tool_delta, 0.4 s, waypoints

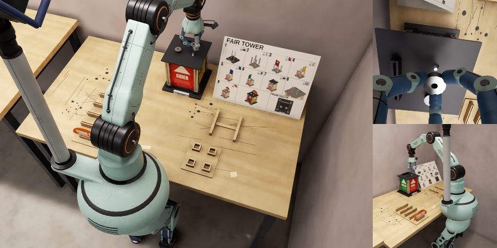R 11 984 1101, 1 100 0, -67 0 -74, 22, tips 0 -20 144, 17 9 144, -16 10 144. Base. Camera 1252, -2 82 57, 100 2 0

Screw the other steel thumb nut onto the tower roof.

R499500507500500500485t500527483i467480473m533481473 B500500500
